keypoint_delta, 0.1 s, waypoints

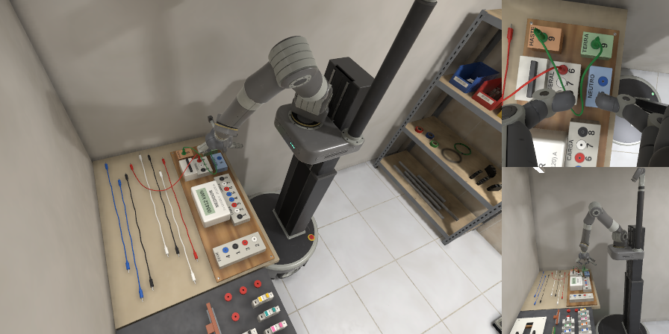R -71 933 877, -21 90 39, 88 -1 48, 25, tips 0 -25 158, 30 122 159, 0 23 160, -30 125 157. Base. Camera 1952, 8 76 64, 99 -11 0

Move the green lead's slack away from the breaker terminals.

R502535502495500496504501500t500500501i500503498m500500500r500500500 B500500500
